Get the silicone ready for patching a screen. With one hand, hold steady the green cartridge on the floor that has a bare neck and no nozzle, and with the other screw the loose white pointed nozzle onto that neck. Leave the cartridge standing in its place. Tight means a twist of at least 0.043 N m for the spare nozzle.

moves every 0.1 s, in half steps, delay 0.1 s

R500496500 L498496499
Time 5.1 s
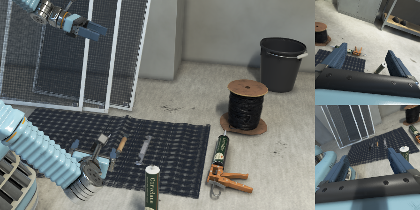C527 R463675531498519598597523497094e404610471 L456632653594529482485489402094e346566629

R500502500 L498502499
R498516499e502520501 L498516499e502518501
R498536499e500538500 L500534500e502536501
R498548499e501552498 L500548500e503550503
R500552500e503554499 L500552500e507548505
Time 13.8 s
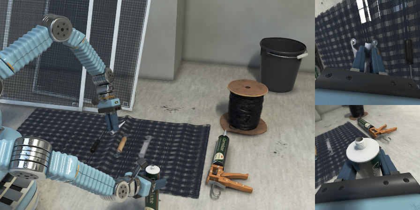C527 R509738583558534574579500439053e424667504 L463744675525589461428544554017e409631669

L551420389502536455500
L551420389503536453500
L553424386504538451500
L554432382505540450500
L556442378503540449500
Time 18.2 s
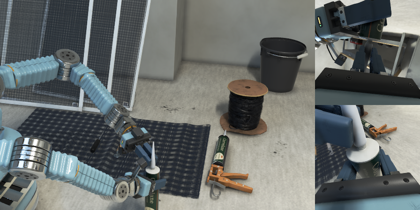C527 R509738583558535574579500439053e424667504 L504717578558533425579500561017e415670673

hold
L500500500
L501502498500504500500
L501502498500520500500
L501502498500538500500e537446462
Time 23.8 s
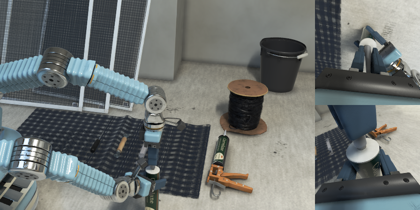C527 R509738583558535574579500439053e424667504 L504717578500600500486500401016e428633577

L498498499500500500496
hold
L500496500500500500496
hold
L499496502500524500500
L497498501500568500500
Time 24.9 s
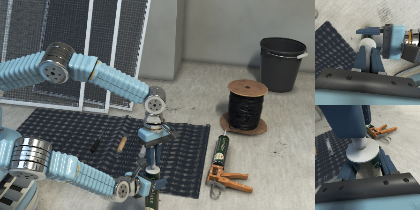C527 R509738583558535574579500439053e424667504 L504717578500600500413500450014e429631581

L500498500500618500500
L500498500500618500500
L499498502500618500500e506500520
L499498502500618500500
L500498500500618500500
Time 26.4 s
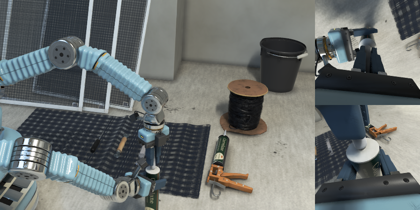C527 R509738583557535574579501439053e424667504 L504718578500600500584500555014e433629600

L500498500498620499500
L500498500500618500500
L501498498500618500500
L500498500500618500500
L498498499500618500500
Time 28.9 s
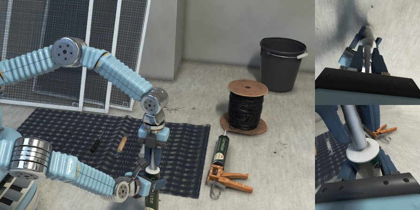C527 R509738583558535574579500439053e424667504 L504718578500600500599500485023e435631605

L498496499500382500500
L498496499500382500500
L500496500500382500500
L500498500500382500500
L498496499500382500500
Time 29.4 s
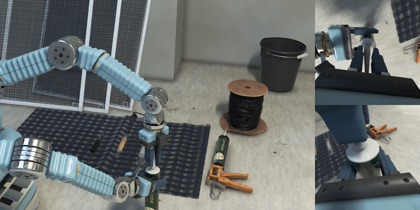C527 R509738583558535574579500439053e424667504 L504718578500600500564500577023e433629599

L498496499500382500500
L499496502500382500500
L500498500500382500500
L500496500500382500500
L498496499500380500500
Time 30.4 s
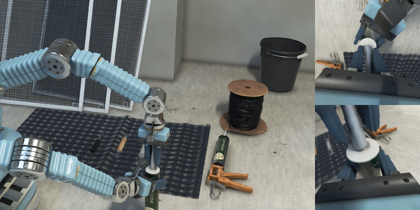C527 R509738583558535574579500439053e424667504 L504718578500600500402500521023e430629587

L500498500500380500500
L500496500500380500500
L498498499500382500500
L498496499501382498500
L499496502503390499500
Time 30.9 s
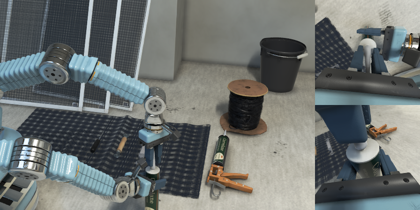C527 R509738583557535574579500439053e424667504 L504718578500600500431500427023e429631581

L500496500500402500500
L500498500500428500500
L498498499500464500500
hold
hold
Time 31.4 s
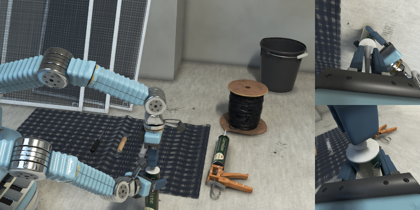C527 R509738583557535574579500439053e424667504 L504718578500600500486500401023e429633577

hold
L499496502500500500496
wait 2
L500496500500502500496
hold
L500496500500500500496
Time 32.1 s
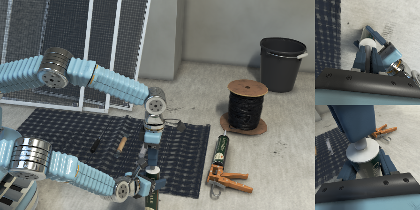C527 R509738583557535574579500439053e424667504 L504718578500600500486500401015e429633577

hold
L498496499501500498496
L498496499501524498500
L498498499500568500500e504500506
L499498502500604500500
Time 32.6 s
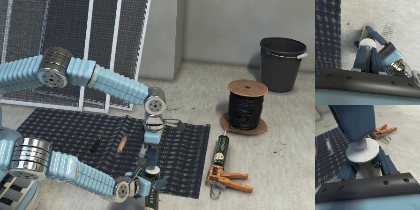C527 R509738583558534574579500439053e424667504 L504718578500600500481500402014e428633577

L499498502500618500500
L499498502500618500500
L499498502500618500500
L500498500500618500500
L499498502500618500500
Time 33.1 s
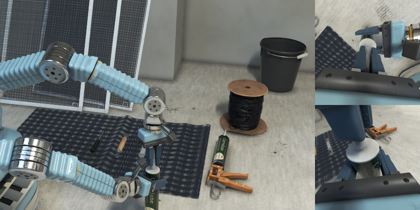C527 R509738583558535574579500439053e424667504 L504718578500600500409500460014e429630582

L500498500500618500500
L499498502500618500500
L500498500500618500500
L499498502500620500500
L500498500500620500500
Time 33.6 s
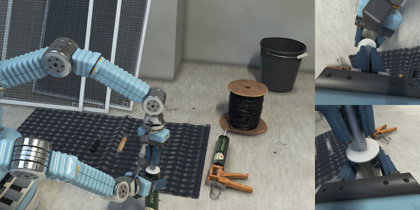C527 R509738583557535574579501439053e424667504 L504718578500600500418500557014e431628589

L500498500500620500500
L500498500500618500500
L500498500500618500500
L500498500500618500500
L500498500500620500500
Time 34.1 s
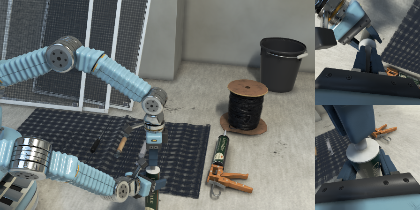C527 R509738583557535574579501439053e424667504 L504718578500600500506500600014e432628595

L500498500500620500500
L500498500500618500500
L500498500500618500500
L500498500498618499500
L500498500498618499500
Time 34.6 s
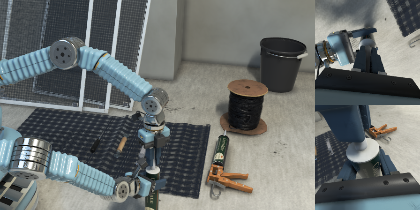C527 R509738583557535574579501439053e424667504 L504719578499600500589500545014e434630601

L500498500500618500500e505510513
L501498498500618500500
L500498500500620500500
L498498499498618499500
L498498499498618499500
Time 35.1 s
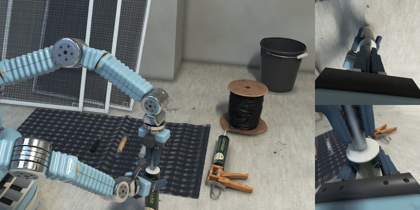C527 R509738583557535574579501439053e424667504 L504719578499600500585501448014e435631606

L498498499500618500500
L500498500500618500500
L500498500500614500500
L500498500500600500500
L498498499500570500500
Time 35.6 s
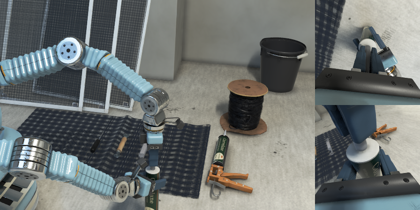C527 R509738583558535574579500438053e424667504 L505719578500600500500500400014e436634611

L497498501500536500500
hold
hold
hold
R498496499501500498517 L500498500500500500516
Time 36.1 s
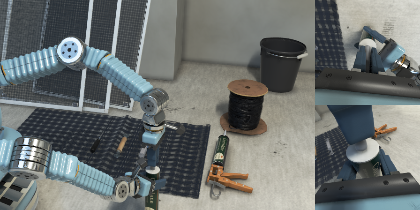C527 R509738583558535574579500438053e424667504 L504719578500600500469500405014e436635612

hold
hold
hold
R498496499 L498492499
R496494494 L498478499
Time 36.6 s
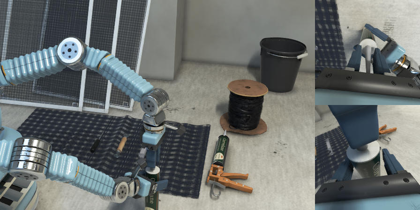C527 R509738583558534574579500438070e424667504 L505719578500600500469500405030e437635612

R490490487500500500509 L498458499
R478484475 L498428499
R467478461500500500514 L496404500499498497504
R455470443 L481394503496490489500
R448466435500500500505 L462404507491482481512
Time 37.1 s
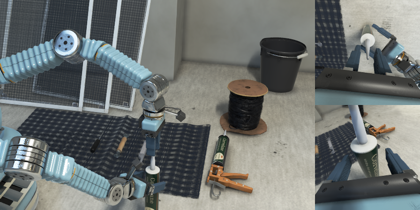C527 R504736577558534574579500438084e424663498 L504704578501600499470500405034e434629613

R448466435 L440426513486474468500
R451470441 L423448516481468459511
R462476453 L412458520479462454500
R472482464 L407462522478460455500
R483488479 L418468518479466462503
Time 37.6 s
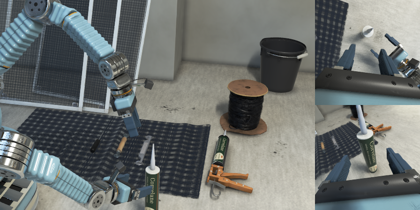C527 R493729563558534574578500438089e419650483 L487689582535593491495492400057e410601626

L440478513485476474500
L465490504491486485500
hold
L496498500
hold
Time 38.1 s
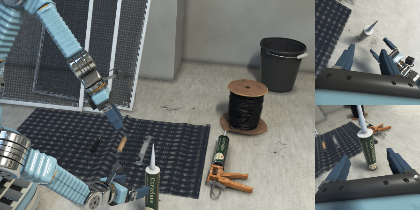C527 R491728561558534574579500438089e418648481 L477685584552585489507483402060e392589628

hold
hold
hold
hold
hold
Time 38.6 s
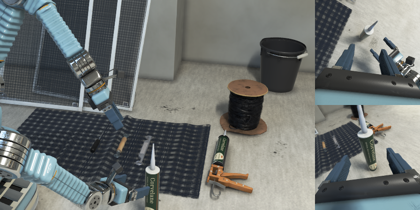C527 R491728561558534574579500438089e418648481 L476685584552585489507483402060e392589628

hold
hold
hold
hold
hold
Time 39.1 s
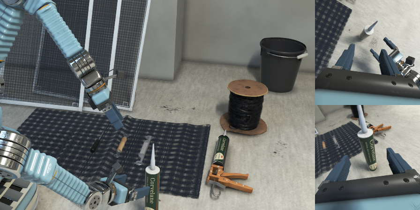C527 R491728561558534574579500438089e418648481 L476685584552585489507483402060e392589628

done
